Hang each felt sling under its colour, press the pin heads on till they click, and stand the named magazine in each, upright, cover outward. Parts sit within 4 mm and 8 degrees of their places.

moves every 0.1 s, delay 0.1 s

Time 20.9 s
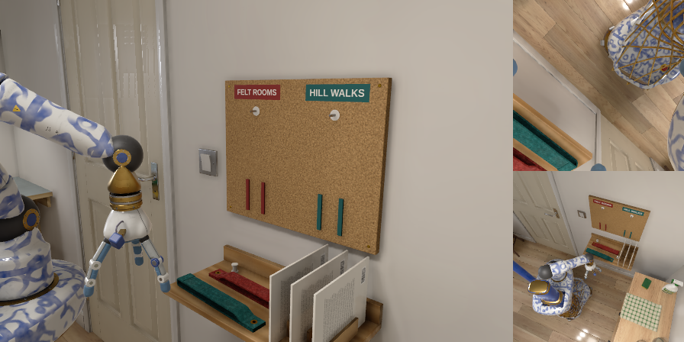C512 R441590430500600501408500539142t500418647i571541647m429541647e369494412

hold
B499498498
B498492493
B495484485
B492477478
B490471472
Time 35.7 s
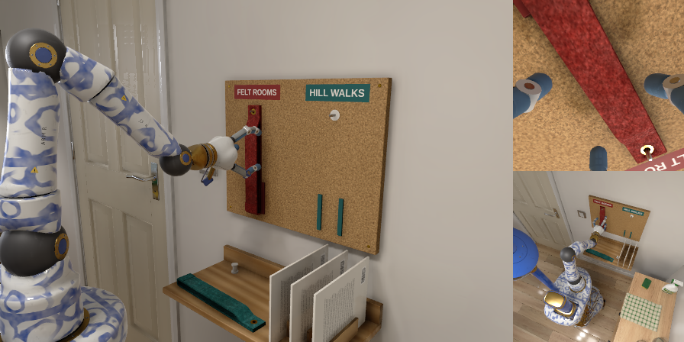C512 R499538511564503577462414534089t500447647i545526647m454526647e410484424

hold
R500499499
hold
R497501495499500501500m501500500
R493503487498501502500t500509499i489493499m511493499
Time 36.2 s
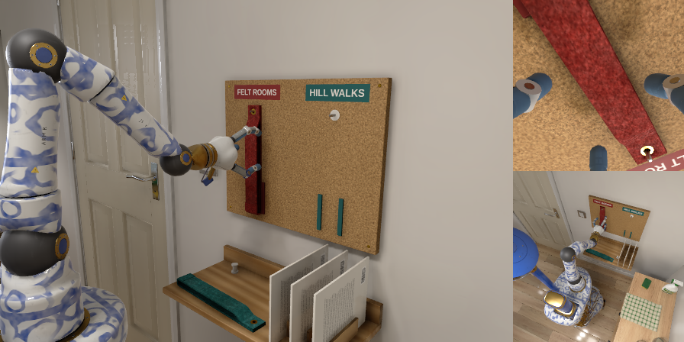C512 R499538511564503577463414534089t500447647i545526647m454526647e410484424

R493508483496503505500t500502500i499499500m502499500
R497514486493504509500t500508499i491495499m509495499
R501520490490504512500t500498500i503502500m497502500
R505523492489505514500i503502500
R506525493489506516500
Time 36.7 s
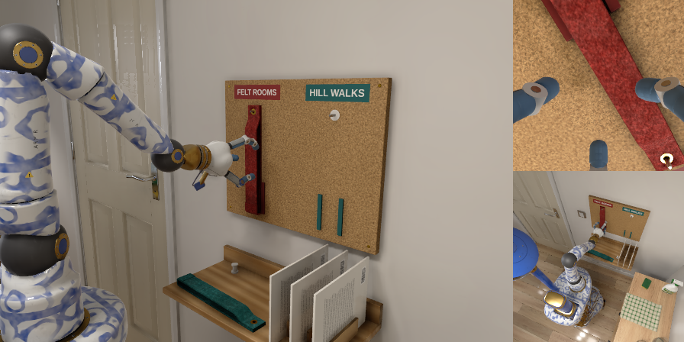C512 R498546503566524571480415548079t500452646i540523647m459524646e409483413

R506528493489506516500
R504529492489506515500
R502532490489507515500
R499535488489507515500
R498537486489507516500
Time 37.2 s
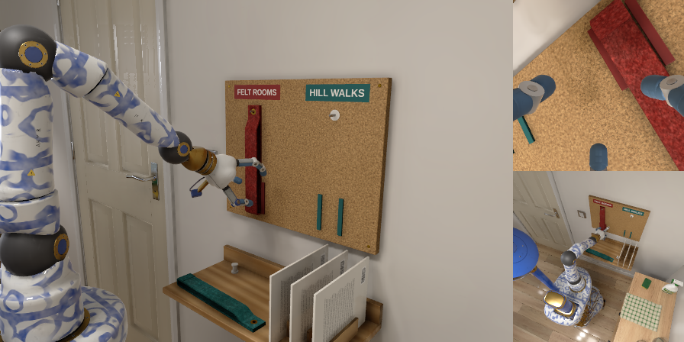C512 R499562499564552557506423563082t500451646i542525647m458525646e409483417

R497538485489507516500
R497539485489507515500
R496539485489507515500
R496537485489507516500
R496534486490507516500
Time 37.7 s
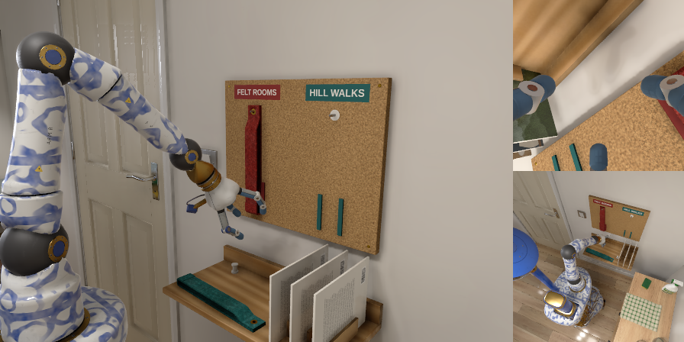C512 R496583490551577537534442574082t500451646i542525647m457525646e411484428

R496532486490507516500
R496530486490507516500
R495529486491507516500
R495529485491506517500
R495529485491506517500e524513520
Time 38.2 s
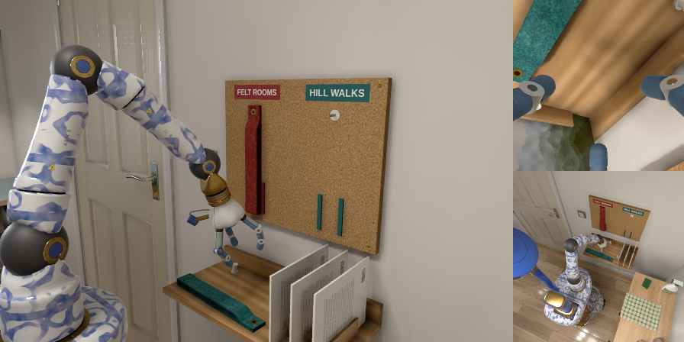C512 R493602481526595514559472576082t500451646i542525647m457525646e420490444

R495529485491506516500e525515520
R494530485492506516500e525517521
R494530487494505514500
R496529491496504510500
R498521495498502505500
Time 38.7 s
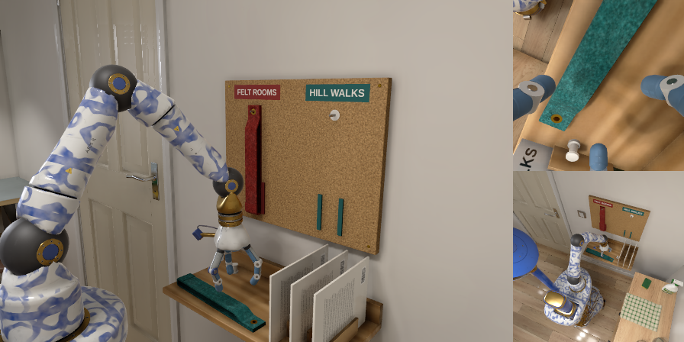C512 R489618474502600500570499572082t500451646i542525647m457525646e433498454

R499509498
hold
hold
R500500500
R500502500
